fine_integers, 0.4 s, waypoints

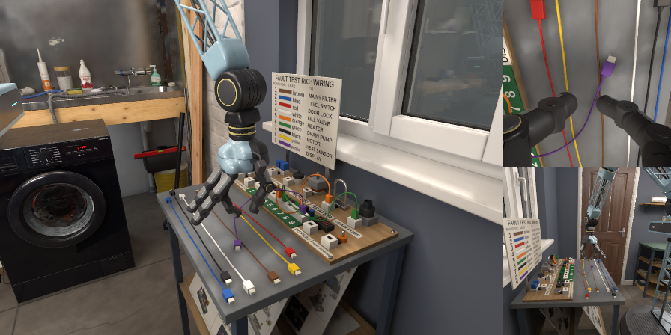R 619 -109 91, 1 1 -100, -100 8 -1, 20, tips 0 -23 176, 30 125 157, 0 20 178, -30 122 159. Base. Camera 354 -707 447, 40 84 -36, 90 -44 -2
61925,-10906,9096,-21195,22978,20,2018,0,-2302,17595,3034,12471,15702,0,2046,17800,-3034,12219,15925,0,0,0

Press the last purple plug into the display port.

59467,-10632,6789,-22219,22268,54,2032,0,-2292,17602,3034,12509,15668,0,2097,17844,-3034,12596,15547,1,-1,2
